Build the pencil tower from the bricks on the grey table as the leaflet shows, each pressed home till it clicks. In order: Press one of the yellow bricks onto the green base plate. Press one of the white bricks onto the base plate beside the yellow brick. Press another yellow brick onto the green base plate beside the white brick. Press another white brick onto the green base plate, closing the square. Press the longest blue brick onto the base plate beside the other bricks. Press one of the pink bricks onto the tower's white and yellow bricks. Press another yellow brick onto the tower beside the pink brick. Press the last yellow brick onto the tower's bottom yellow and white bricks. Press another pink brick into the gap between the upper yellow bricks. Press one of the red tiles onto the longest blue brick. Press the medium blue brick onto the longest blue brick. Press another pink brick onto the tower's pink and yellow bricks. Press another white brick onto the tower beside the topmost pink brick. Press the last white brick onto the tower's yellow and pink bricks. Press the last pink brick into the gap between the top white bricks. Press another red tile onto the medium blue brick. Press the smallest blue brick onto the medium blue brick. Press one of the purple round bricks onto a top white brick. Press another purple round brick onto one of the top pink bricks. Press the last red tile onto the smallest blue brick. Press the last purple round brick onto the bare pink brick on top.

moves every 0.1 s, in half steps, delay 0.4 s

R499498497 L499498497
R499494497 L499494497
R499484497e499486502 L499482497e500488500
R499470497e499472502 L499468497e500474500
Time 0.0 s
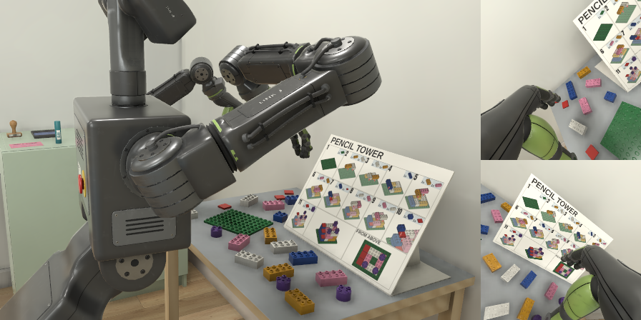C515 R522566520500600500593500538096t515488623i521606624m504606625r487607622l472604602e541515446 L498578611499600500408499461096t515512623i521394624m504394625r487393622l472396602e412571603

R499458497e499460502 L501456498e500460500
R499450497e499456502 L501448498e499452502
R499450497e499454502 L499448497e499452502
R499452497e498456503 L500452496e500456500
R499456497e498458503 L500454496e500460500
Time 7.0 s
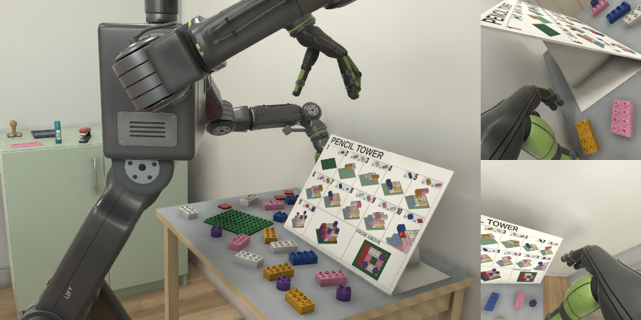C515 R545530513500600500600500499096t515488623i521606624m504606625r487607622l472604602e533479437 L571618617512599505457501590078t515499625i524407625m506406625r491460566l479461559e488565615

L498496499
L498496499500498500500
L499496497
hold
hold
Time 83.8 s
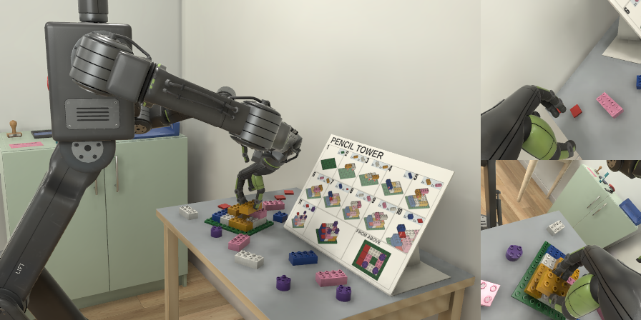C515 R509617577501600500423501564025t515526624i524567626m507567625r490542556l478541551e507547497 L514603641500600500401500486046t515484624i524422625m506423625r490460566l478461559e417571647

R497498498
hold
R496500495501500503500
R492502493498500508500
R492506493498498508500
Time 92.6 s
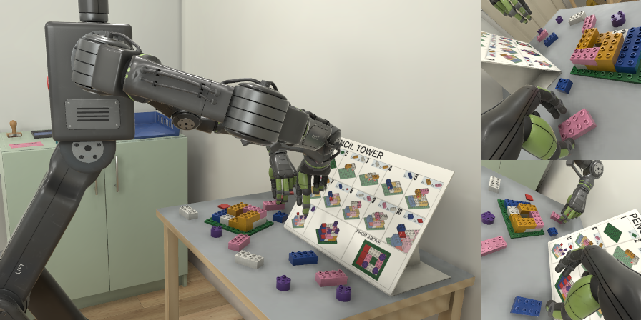C515 R541602534500600500503500600046t515516624i524577625m507578625r490540566l478539560e505533449 L531631622500600500474500597037t515478624i524426625m506426624r490460566l479461559e459563630

L497496498i500506500m500505500
Lt500501500i500505500m500501500
Lt501487497i499505498m500505498r500500498l500500499
L496494500t502473491i499510496m500511495r500500497l500500498
L497480498t504463485i498515494m499516493r500500497l500500497
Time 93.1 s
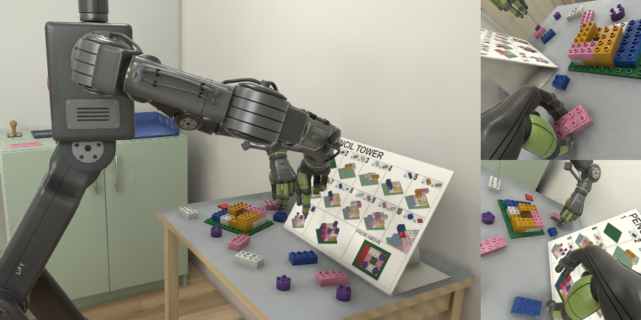C515 R541602534500600500503500600046t515516624i524577625m507578625r490540566l478539560e505533449 L531633622500600501474499597029t515476625i524433626m506432626r490460566l479461559e460563629

L495460497t504466486i498516494r500500497
L486436488500508500500i498518495m499517493r500500497l501499498
L473422471500518500500t503467487r500500497l501499498
L451438440500536500500r500500497l501499498
L431468415500552500500
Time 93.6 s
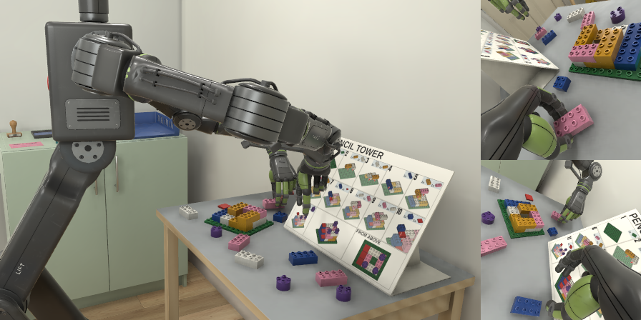C515 R541602534500600500503500600046t515516624i524577625m507578625r490540566l478539560e505533449 L531628622500600501475499597025t516473624i524433625m506433625r490460562l479461556e458563631

L423486401500562500500i497518494r500499497l500500498
L421490400499562502500
L421492400499562502500
L424494404499560502500r499499498l500499499
L433496416499552502500
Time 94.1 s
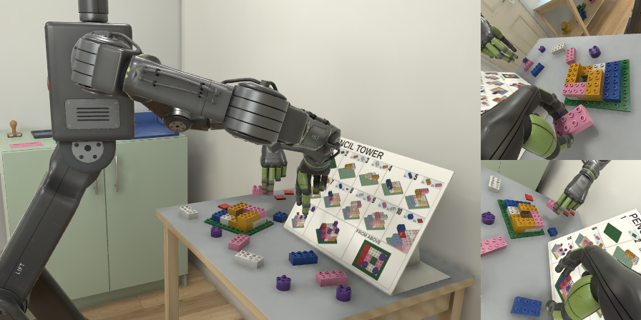C515 R541602534500600500503500600046t515516624i524577625m507578625r490540566l478539560e505533449 L516616602501600501517499599025t515473624i524433626m506433625r491460558l479460553e450567635

L448500434500542500500
L468512459500528500500r500498499l500499499
L482520478499516502500
L492516493
hold
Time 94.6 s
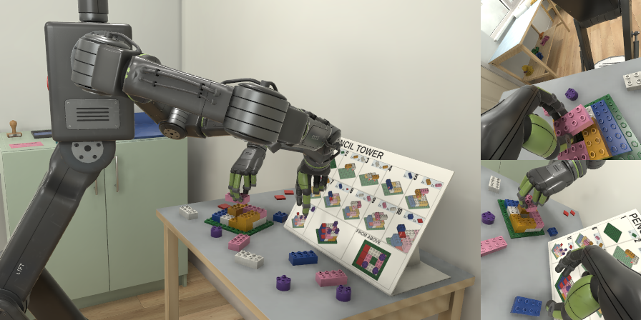C515 R541602534500600500503500600046t515516624i524577625m507578625r490540566l478539560e505533449 L499616581501600501559499581025t515473624i523433626m506433625r490458556l479459552e450572630

R497498501 L498498499498500499500
hold
L499498502500500500500
L501500503501500503500
L499504502500500504500
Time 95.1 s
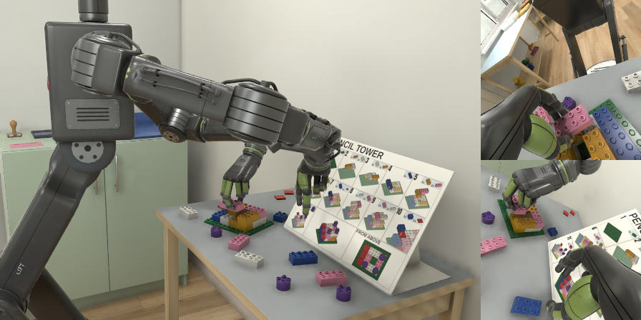C515 R541602534500600500503500600046t515516624i524577625m507578625r490540566l478539560e505533449 L498619579500600500563500578025t515473624i523433626m506433625r490457556l478458551e450573628

L499512502
L497516501
L497518501
L499518502
L502514501
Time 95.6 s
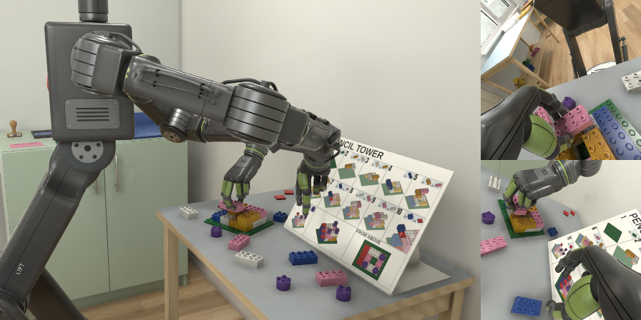C515 R541602534500600500503500600046t515516624i524577625m507578625r490540566l478539560e505533449 L498621579498600500563501578025t515473624i523433626m506433625r490457556l478458551e451573627

L502510501
L500504500
hold
hold
L497502501
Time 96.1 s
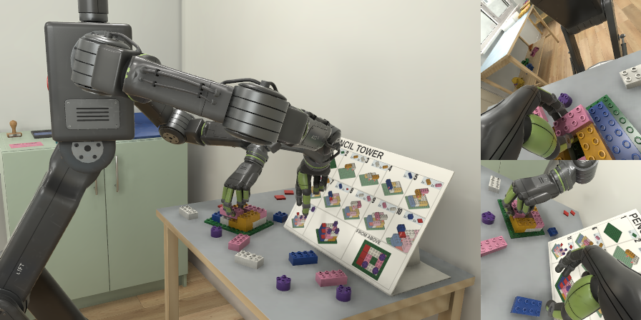C515 R541602534500600500503500600046t515516624i524577625m507578625r490540566l478539560e505533449 L498625580498600500563501578025t515473624i523433626m506433625r490457556l478458551e451574626

L497508501
L497516501499500497500
L496524502497500494500
L494532503495500493500
L493538505497498494500
L495536504
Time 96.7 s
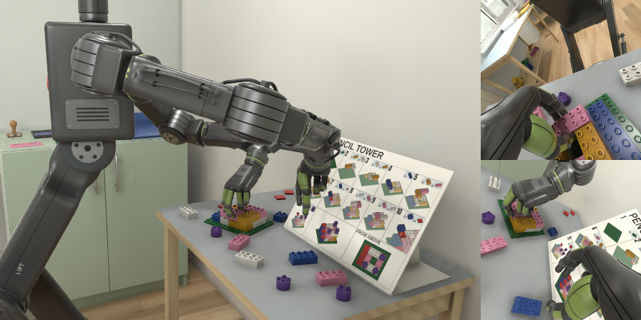C515 R541602534500600500503500600046t515516624i524577625m507578625r490540566l478539560e505533449 L498626580499600499563501578025t515473624i523433625m506433625r490457556l478458551e450574626

L495534504500500500500
hold
hold
L497516501502500504500t503474491i499513496m500512496
L498502499504500505500t501491498i500504499m500504499
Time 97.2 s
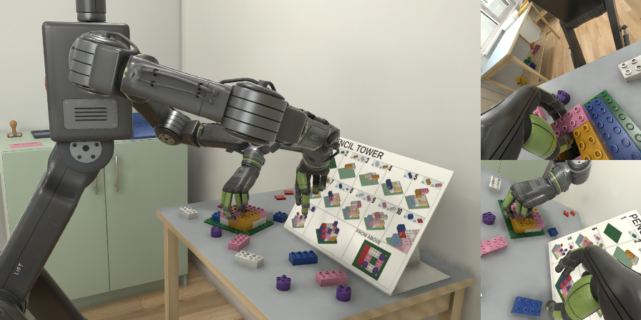C515 R540602534500600500503500600046t515516624i524577625m507578625r490540566l478539560e505533449 L498628580504600496563501578025t515474624i523434625m506434624r490457556l478458551e448575627

L498500499t500501500i500499500m500499500
Lt499503500i499497500m499497500
L496498500t499505500i499496500m500496500
L496494500t499508500i500492500m500492500r500502504l501502502
L497476501t500506500i500494500m500494500r500501504l500501503
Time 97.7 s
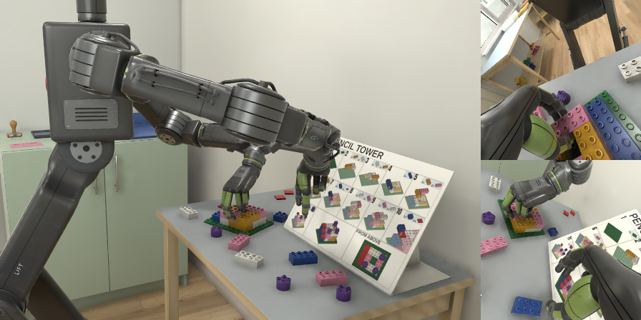C515 R541602534499600500503500600046t515516624i524577625m507578625r490540566l478539560e505533449 L498627579501600498563501578028t516475624i524432625m507432625r490457556l478458551e449575627

L497460501t500503500r500502507l501502506
L499452502r500500504l500501504
L498456499r500500503
L498470499r500500502l500500502
hold
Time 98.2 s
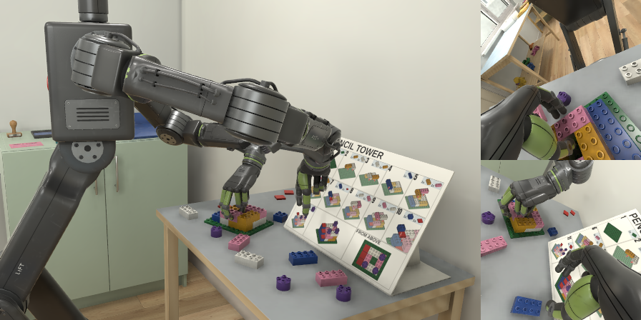C515 R541602534500600500503500600046t515516624i524577625m507578625r490540566l478539560e505533449 L498623579502600498563501578043t515483624i523424625m506424625r490459560l478460554e449574628

Lr500500502l500500502
Lr500500502
Lm500500501
Lt500502501i500495501m500504499
Lt500511502i498486502m499520487
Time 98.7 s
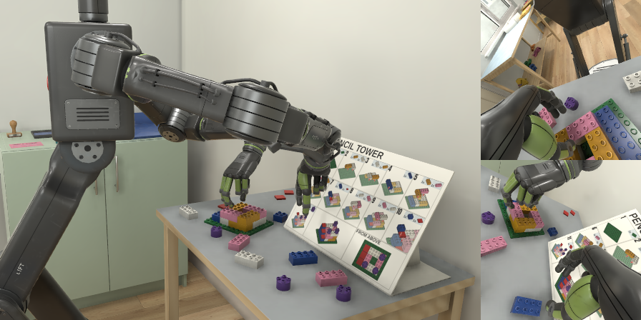C515 R541602534500600500503500600046t515516624i524577625m507578625r490540566l478539560e505533449 L498617579502600498563501578044t515483624i523424625m506424625r490459565l478460559e450573629

Lt500522501i495477501m499527471r500501500
Lt500525498i494478498m500525457
Li494486496
Lm501504484
Lm501501494
Lm500500495
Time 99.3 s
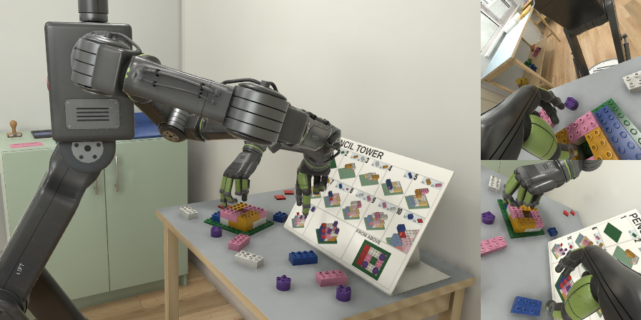C515 R541602534500600500503500600046t515516624i524577625m507578625r490540566l478539560e505533449 L498617579502600498563501578058t515500626i520404627m505449603r490460566l478460559e450573629

hold
hold
hold
hold
L503500511500490500500t500492501i500503500
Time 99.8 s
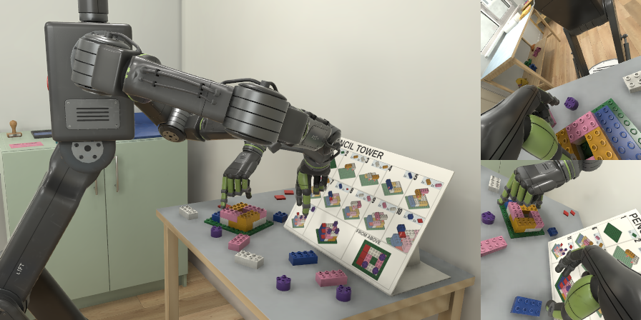C515 R541602534500600500503500600046t515516624i524577625m507578625r490540566l478539560e505533449 L498617579502600498563501578069t515512623i515399625m506457574r490460566l478460559e450573629

L509502521500478500500t501485500i500511500
L518506538500460500500t500485498
L524510551500446500500t500488493i500506498
L529510562500438500500t500488486i500508487
L531510566500434500500t501490485i501511482
L533512567500430500500t500496491i501510485
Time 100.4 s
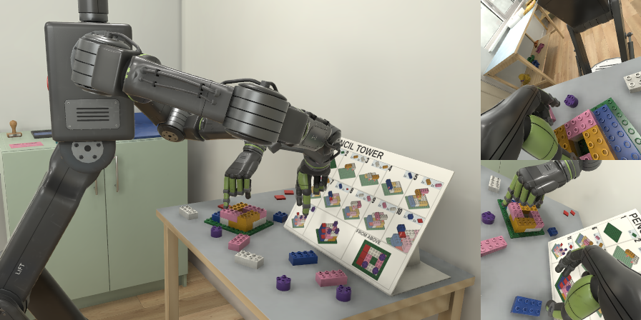C515 R541602534500600500503500600046t515516624i524577625m507578625r490540566l478539560e505533449 L500617582502600498554501584053t515500624i515408627m506457574r490460566l478460559e447573631

L534512565500430500500t500496495i500503493
L534510565500430500500t500499500i500501500
L532510564500432500500t501492498i501507498m501500498r500500498l501500499
L532512564500432500500t500497499i500502499m501500500r499500500l501501500
L533512563500430500500t500500499i500500499m500500501r500500501
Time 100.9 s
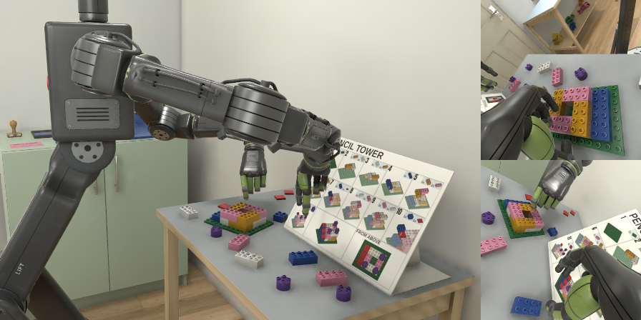C515 R541602534500600500503500600046t515516624i524577625m507578625r490540566l478539560e505533449 L509621601501600499489501599029t516485607i516423608m506457574r490460566l478460559e437574638

L535512564501430498500i500497501r500500501l500500501
L534512565501430498500i500499501
L532510564500432500500
L533510563500432500500
L535510564500430500500
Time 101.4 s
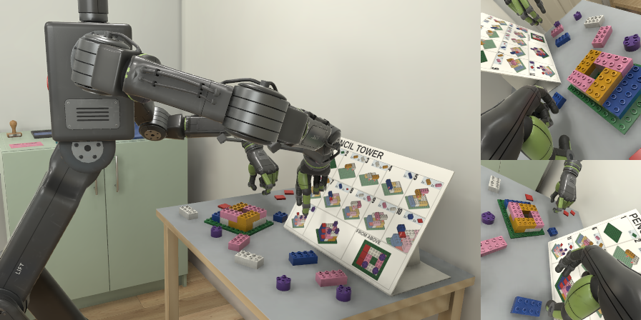C515 R541602534500600500503500600046t515516624i524577625m507578625r490540566l478539560e505533449 L519625619501600500431500573025t516481606i516425607m506457574r490460566l479461559e430575639

L533512563500430500500
L533510560500434500500
L529508554500442500500
L521506540500456500500
L514504524502470501500
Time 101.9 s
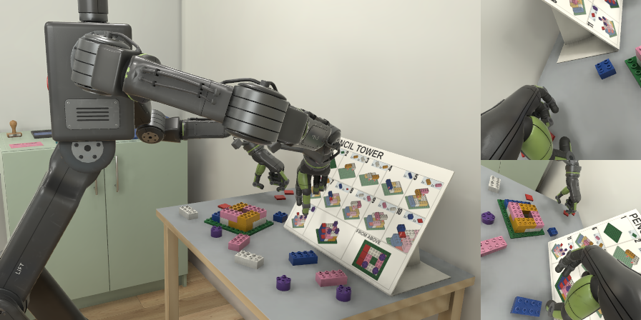C515 R541602534500600500503500600046t515516624i524577625m507578625r490540566l478539560e505533449 L527628635500600500403500523026t516482606i516425608m506457574r490460566l479461560e430577637

L507500511503484499500
hold
hold
hold
hold
